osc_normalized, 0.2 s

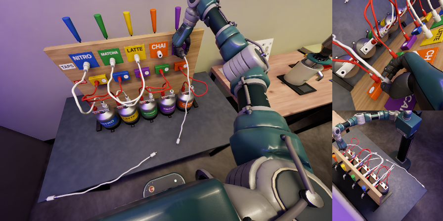R 662 -278 389, 17 -33 -93, -8 93 -35, 10, tips 16 35 124, 24 59 125, 6 60 125, -10 40 59, -21 40 54. Base. Head -16 56. Camera 123 -24 719, 53 -15 -83, -28 -96 0

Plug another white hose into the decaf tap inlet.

[0.002, -0.003, 0.005, 0.007, 0.044, 0.009, 1.00, 0.000, 0.009, -0.009, 0.002, -0.006, -0.008, 0.000, -0.003, -0.006, 0.000, 0.003, -0.008, -0.002, 0.006, -0.008, 0.000, 0.000, 0.000, 0.000, 0.000]
